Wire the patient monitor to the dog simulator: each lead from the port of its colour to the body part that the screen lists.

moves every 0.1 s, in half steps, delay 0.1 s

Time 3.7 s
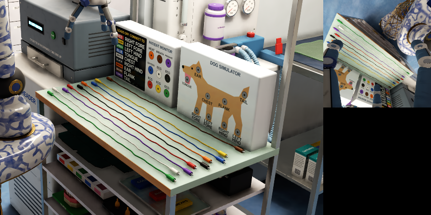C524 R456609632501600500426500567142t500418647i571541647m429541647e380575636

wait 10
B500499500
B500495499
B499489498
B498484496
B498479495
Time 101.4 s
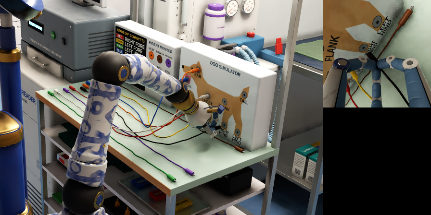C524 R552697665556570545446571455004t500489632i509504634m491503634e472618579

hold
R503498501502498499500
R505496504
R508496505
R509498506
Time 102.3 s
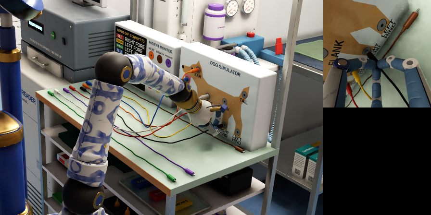C524 R555696667555570546447572455004t500489632i509504634m491503634e474619580

R507500500
R507500500
R505504504
R504504507
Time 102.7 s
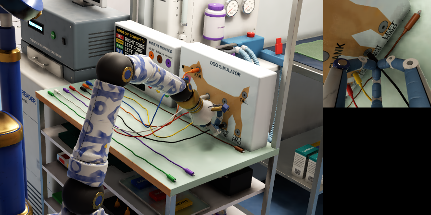C524 R556696667555570546447572455004t500490632i509504634m491504634e475619580

R503500508
R503496505
R505498504
R507500503
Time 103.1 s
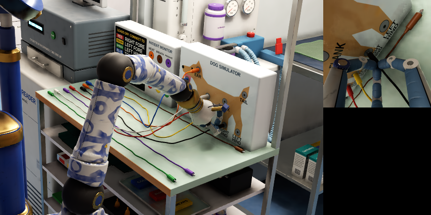C524 R556696668555570546447572455004t500490631i509505634m491505634e475620581

hold
hold
Rt500500501i500499499m500500498
hold
R504500502502500499500t500501501i499499499m501500498
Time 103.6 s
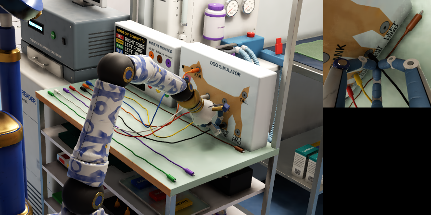C524 R556696668555570546447572455005t500489632i509506634m491505634e476620581

R504500502506500491500i499499498
R505498504510500486500t500501500m502499498
R503498505512498485500i498498499
R506498506512498485500i498497499m503498498
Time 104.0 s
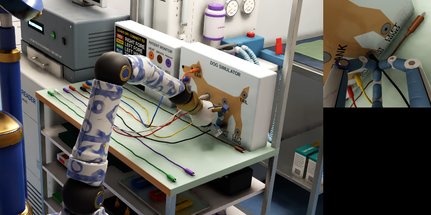C524 R557696668559564549451576459007t500490633i510507633m490506633e473619582

R507498507508500490500t500501499i499498499m502499498
R508498509t500504498i496497497m505497497
R509500506
hold
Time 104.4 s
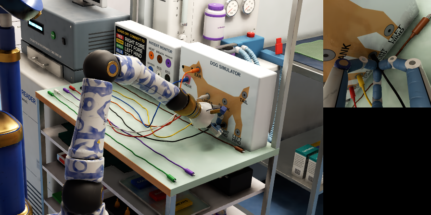C524 R558695669563557552456582463006t500491632i510506631m490507632e466621588

hold
R502500503
R501500502t500499499i498498499m502497498
R501500502t500494500i502500500m498500500
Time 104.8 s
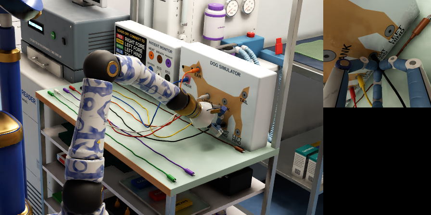C524 R558695669563557552456582463006t500492632i510507632m490507632e466621588

Rt500491501i505502501m495502501
Rt500492501
R500502500i505502501
R497510502500502500500i502501500m498501500
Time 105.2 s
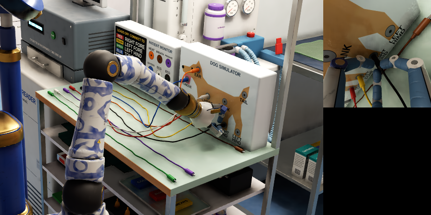C524 R558695669563557552456582463015t500484632i514508632m487508633e466621588

R496516505500504500500
R495520508500506500500
R496520505500506500500
hold
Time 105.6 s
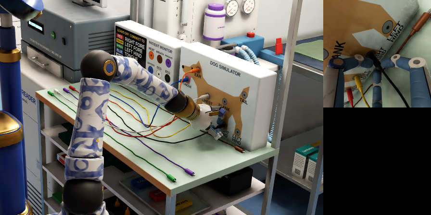C524 R557698670564557551455582464020t500482632i515509632m485509633e462623593

Rt500501500i496498500m504497500
Rt500501500
Ri496498500m504497500
Rt500500501i501500500m505497500
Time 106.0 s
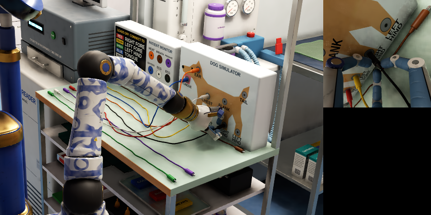C524 R557699670565557550455582465018t500480632i514508633m487507633e461624595

Ri501500500m505498500
R500508504m505498500
Rm505497500
Rt500501500m505497499
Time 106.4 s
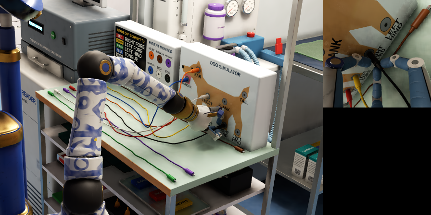C524 R557699670565557550455582465015t500479632i514508633m492505633e461624595

hold
Rt500505498i494497496m504498496
Rt500509496i489494493m507496493
Rt500512494i486492490m510494490
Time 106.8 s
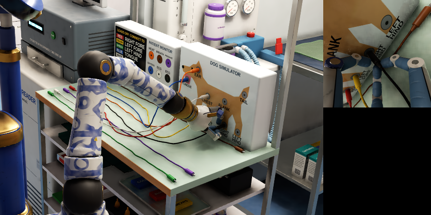C524 R557700671565557550455582465012t500478633i514508633m497502632e461624596

R502504496t500513494i487492490
Ri489493492m508496495
Rt500504499i493496496m505499498
Rt500502500i497497499m502501501
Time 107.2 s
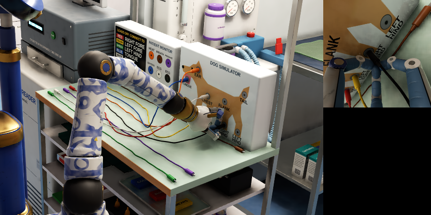C524 R557700671565557550455582465002t500486630i508505630m500498627e461624596

R504496495t500501501i498498500m501501502
R506490494t500503502i498498502m496504505
R508486490t500504502
R510486489t500504501i496497500m497503503
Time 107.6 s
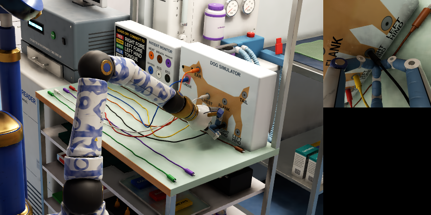C524 R557699671565557550455582464002t500486631i509506633m500499630e461623595

R510490489t500505500i495495499
R512492493t500506500i494494498
R513494494t500506499i494493497
R516496495t500506499i494492497
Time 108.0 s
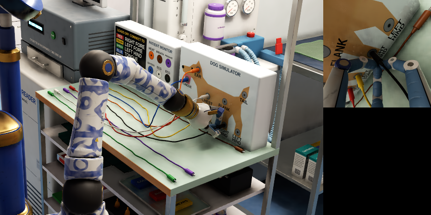C524 R557697671565557550455582464001t500491634i508510636m497503633e463622592

R520498497t500507499i494490497
R521500499
R521500499t500506499i494489497
Rt500503498i497489495m502496498
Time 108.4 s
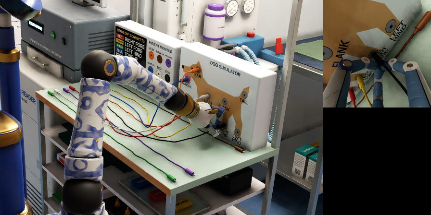C524 R557697671565557550455582464001t500495634i505512637m496505634e464622592

R517500494t500507495i492486490m508493494
Rt500510492i487483485m513490489
Rt500508494i489484489m510491492
R511500495t500506495i489489490m508493493
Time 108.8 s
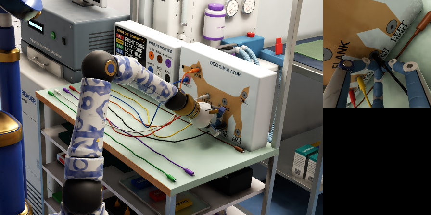C524 R558697672565557550455582464000t500495633i504513635m496505633e464623593

R503498498t500498497i496493493m500497496
R500498500t500490499i505498496m492502499
R500498500t500488500i509500497m489504500
Rt500490501i510500499
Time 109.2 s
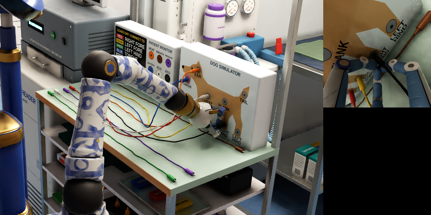C524 R558697672565557550455582465006t500489632i505513633m493505631e463623593

Ri510499500
Rt500499500i508497501
Ri507496501
R503498493i506494501
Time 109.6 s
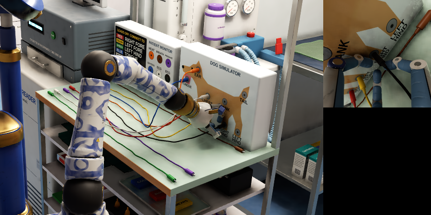C524 R558697672565557550455582465021t500482633i513515632m485509632e463623593

R501500487i505493500
R498504482i504491499
R498506482i499496500
R500504486i496500500
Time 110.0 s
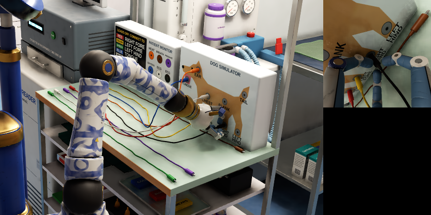C524 R558698669565557550455582465021t500483633i520507632m485509632e462622593

Ri496502500
Ri497502500
R500500500i497500500m502499500
Ri495498500m504497500
hold
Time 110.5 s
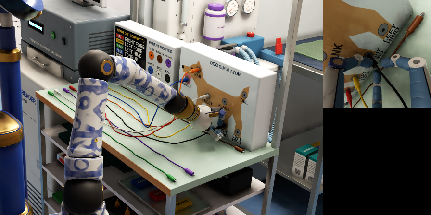C524 R558698668565557550455582465019t500482633i515508633m485509632e462622592

Ri495498500m504497500
Ri495498500m504498500
Ri495498500m504498500
Ri496497500m500501500
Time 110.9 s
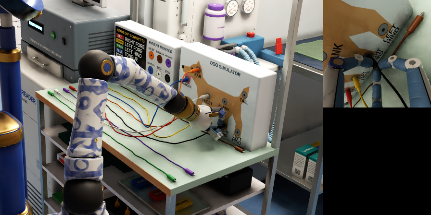C524 R558698668565557550455582465012t500482633i510506633m489506633e462622592

Ri499499499m501499499
Rt500506497i494497495m507496495
Rt500508495i491495492m511494492
Rt500509495m511494492
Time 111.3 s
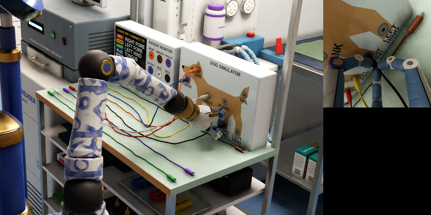C524 R558698668565557550455582465009t500483633i508505633m490506633e462622592

hold
Ri490494492m512493491
Rt500508496i488493490m513492490
Rt500509496i487492489m514492489
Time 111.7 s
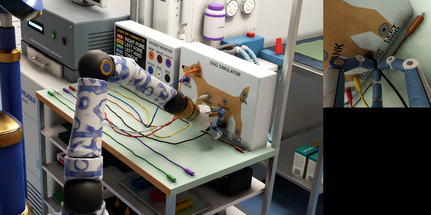C524 R557698668565557550455582465007t500485631i508504632m491506633e461622592

hold
hold
R500502500t500508496i488494490m513492490
R498500501t500506498i494497495m507495494
R498504501t500503501i501501499m501499498
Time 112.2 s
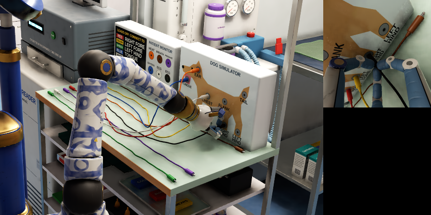C524 R557698668565557550455582465007t500485631i508504632m491506633e461622592

R498510501i503502500m498501499
R498510501t500502502i503502500
hold
Rt500503499i495497497m505497497
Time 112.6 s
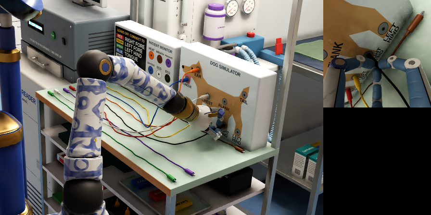C524 R557698668565557550455582465010t500486632i510506632m489506632e461622593

Rt500503498
hold
hold
hold
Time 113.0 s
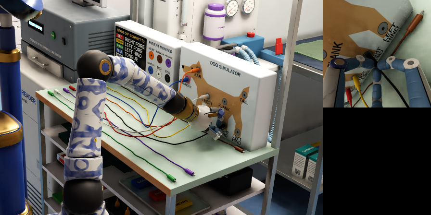C524 R557698668565557550455582465007t500485632i508504631m491505631e461623593

hold
R502502503
R504500507
R505496508
R506494510
R509496511i496498498m504497498
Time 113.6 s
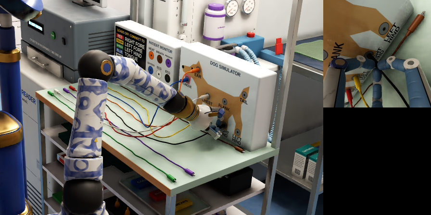C524 R557698668565557550455582465006t500487631i509505631m491506631e462622592

R512500511t500502499i495497497m505497497
R512502511i494496497m506496497
R514502515t500501500i495496498m505497498
Rt500500501i496497499m504497499
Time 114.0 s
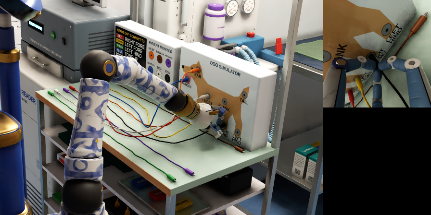C524 R558697669565558549455582465006t500489630i509506630m491506630e463622592

hold
hold
R510504508
R506502506
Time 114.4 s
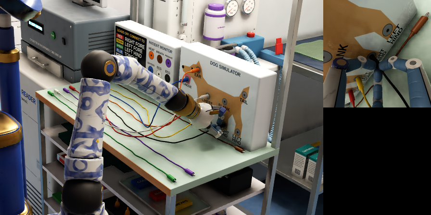C524 R558696669565558550455582465007t500489631i510507630m491507630e464622592

R501500502
R497500499
R497500499
hold
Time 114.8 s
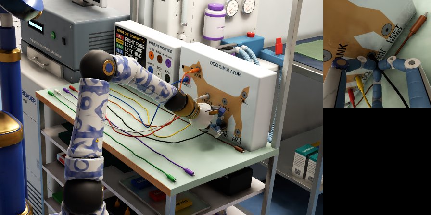C524 R558697669565557550455582465006t500488631i509505632m491505631e463622591

Ri496498499m503498499
hold
Rt500499501
Rt500498501i499500499m500500499
Rt500495501i504503500m496503500
Rt500494501i507505500m493505500
Rt500495501i507505501m493505501
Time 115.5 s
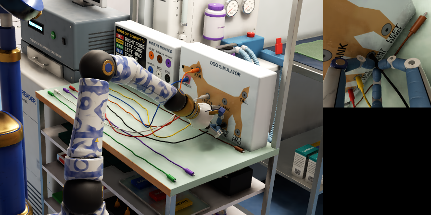C524 R558696669565557550455582465010t500485632i511506632m489506632e462622591

Rm495503501
hold
Rt500499500i501500500
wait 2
R500498500
R496496498
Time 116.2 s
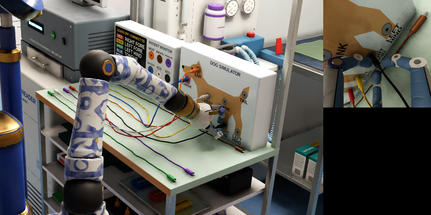C524 R558697669565557550455582465022t500481633i517509633m483510633e463622591

R491494494
R486492490
R485488483501504502500
R480486479500512504500
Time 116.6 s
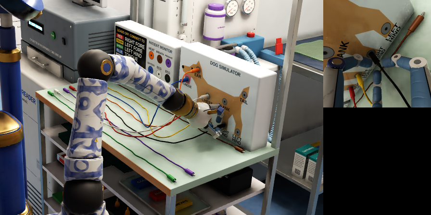C524 R556695667565557550455582465022t500481633i517509633m483510633e461621590

R476484477497520507500
R474480474496526509500e484492475
R477478467497530511500e486492474
R479476459497532511500e493490469
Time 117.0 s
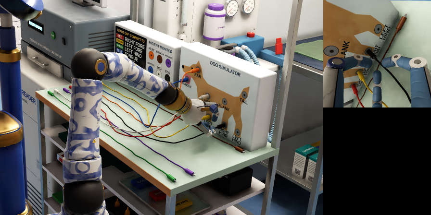C524 R551692662568561540446579471023t500481633i517509633m483510633e457619584

R487478454499532513500e499490472
R509488454497532514500
R532498461496534512500
R546512479496534512500
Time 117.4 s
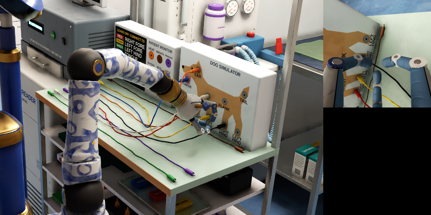C524 R549688652569568523433573484023t500481633i517509633m483510633e457617579

R551520494497534511500
R551526506497532511500
R545526512497532511500
R539522513497532511500
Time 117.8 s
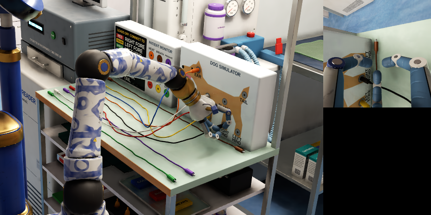C524 R559692649566575504425566501023t500481633i517509633m483510633e461623594

R532520513497530511500
R526518512499526510500
R522514512500522507500
R517510508499514506500
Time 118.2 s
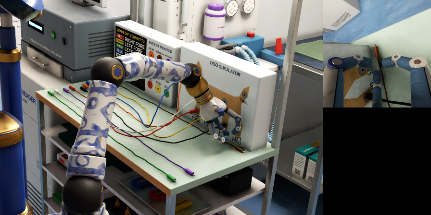C524 R566697652558581488421559518023t500481633i517509633m483510633e469632607

R510508505
R505506504
R501504502
R501504502499500498500
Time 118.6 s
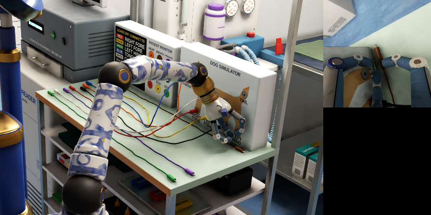C524 R569699653555582485421557523022t500481633i517509633m484509632e473636610

Rm500501500
hold
R510506496
R519514493
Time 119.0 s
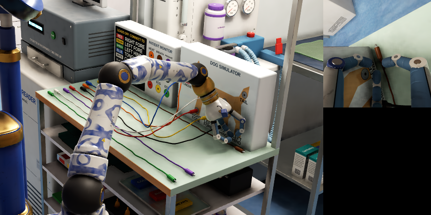C524 R569699653555582485421557523022t500481633i517509633m484509632e473636610

R525524491
R525528491e510516515
R516528495499500498500e504514514
R507524500499498498500
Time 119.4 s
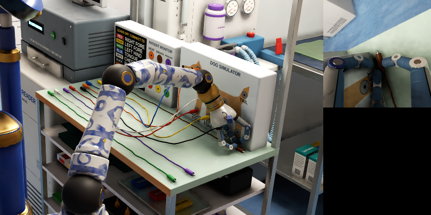C524 R574704651555582484422558523021t500483632i517509633m484510632e476638612

R498516497
R489508490498498501500t500497502
R482502483t500498501
R479498482t500499500
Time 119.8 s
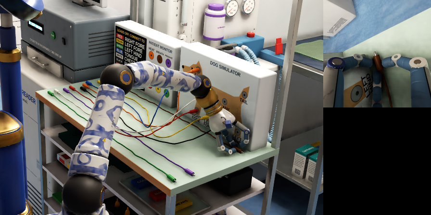C524 R572707649556581484422558522022t500481633i517509633m484509632e474638612

R478498483t500501499
R479500482
R480498484t500501500
R483500487
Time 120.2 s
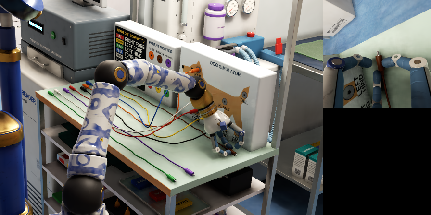C524 R568707645556581484422558522022t500481632i517509633m484510632e470634609

R489500493
hold
R501500497
hold
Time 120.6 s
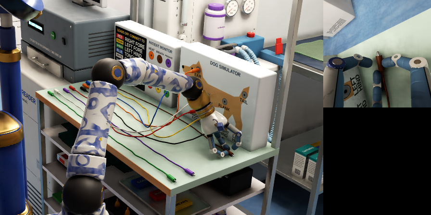C524 R566707644556581484422558522022t500481633i517509633m484510632e468633608

hold
hold
hold
R498496501500506500500
R499490503501512502500
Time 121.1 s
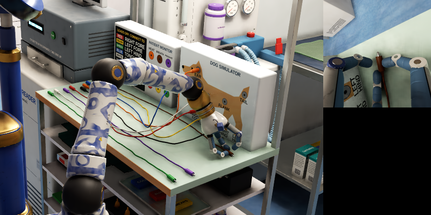C524 R566707644556581484422558522022t500481633i517509633m484510632e468633608

R500486504502518503500
R499484503502526503500
R498482504502532503500
R495482508504534502500
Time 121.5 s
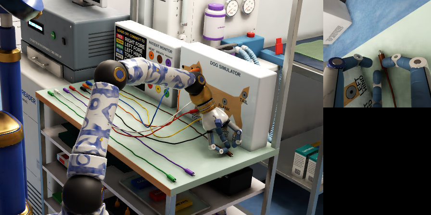C524 R565704644551583477424556533022t500481633i517509633m484510632e470635610

R492484510504534502500e514530526
R489486512502532503500e517532527
R489490512502530503500e524530523
R489494509502530503500e525530517
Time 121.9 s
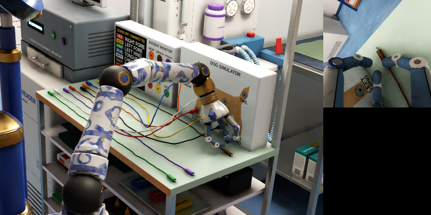C524 R563701646542584467434554553022t500481633i517509633m484510632e474642616

R491496508502522503500e520524513
R494498506502514503500
hold
hold
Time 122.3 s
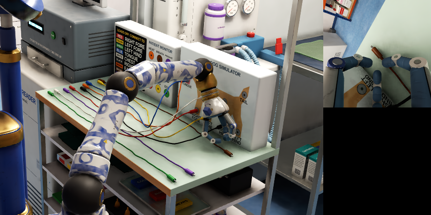C524 R561700648534586462443551564022t500481633i517509633m484510632e478646619

hold
R505506492500504500500
R508514486500508500500
R508526483500512500500
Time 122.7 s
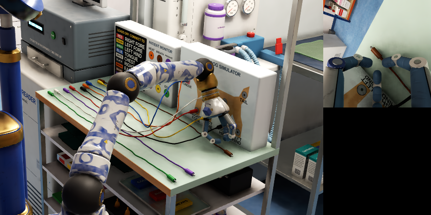C524 R561701647533586461444551565022t500481633i517509633m484510632e479647619

R508536486500514500500
R505534492500512500500
R501524497501510502500
R500512500
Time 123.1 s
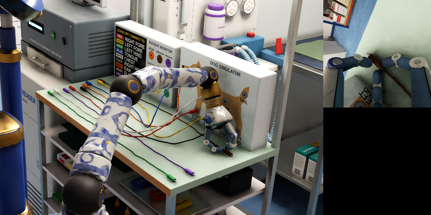C524 R563707644529586458450551570022t500481633i517509633m484510632e481650620

Ri498499501m502499501
R500506500500500500500i496499501m503498501
Ri496499500m504498501
R498506501i495499500m504498500
